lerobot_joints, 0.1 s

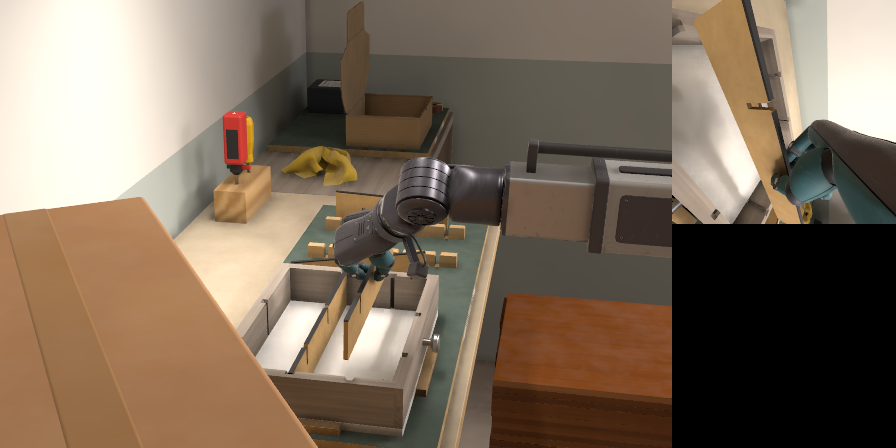R joints 12 92 85 -38 -61 -6, 662 -251 163, -25 -62 -74, 97 -22 -13, 1, tips 15 39 123, 21 56 121, 4 54 121, -9 31 78, -18 32 71. Torso joints 660. Base. Camera 735 1090 745, -2 -94 -35, -100 2 -1
{"j1.pos": 11.6, "j2.pos": 91.6, "j3.pos": 84.6, "j4.pos": -38.2, "j5.pos": -61.0, "j6.pos": -5.8, "grip.pos": 1, "thumb_x.pos": 15.5, "thumb_y.pos": 39.0, "thumb_z.pos": 122.9, "index_x.pos": 20.8, "index_y.pos": 55.6, "index_z.pos": 121.2, "middle_x.pos": 4.4, "middle_y.pos": 54.0, "middle_z.pos": 121.1, "ring_x.pos": -8.5, "ring_y.pos": 31.4, "ring_z.pos": 78.5, "little_x.pos": -18.5, "little_y.pos": 32.0, "little_z.pos": 71.0, "t1.pos": 660.1, "forward.pos": 0.0, "left.pos": 0.0, "turn_left.pos": 0.0}

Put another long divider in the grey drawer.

{"j1.pos": 11.4, "j2.pos": 91.3, "j3.pos": 84.8, "j4.pos": -38.1, "j5.pos": -60.8, "j6.pos": -5.5, "grip.pos": 0, "thumb_x.pos": 17.3, "thumb_y.pos": 55.6, "thumb_z.pos": 116.3, "index_x.pos": 20.3, "index_y.pos": 46.2, "index_z.pos": 118.0, "middle_x.pos": 3.9, "middle_y.pos": 47.4, "middle_z.pos": 117.6, "ring_x.pos": -8.6, "ring_y.pos": 31.4, "ring_z.pos": 77.8, "little_x.pos": -18.1, "little_y.pos": 32.2, "little_z.pos": 70.6, "t1.pos": 660.2, "forward.pos": -0.1, "left.pos": 0.1, "turn_left.pos": 0.0}
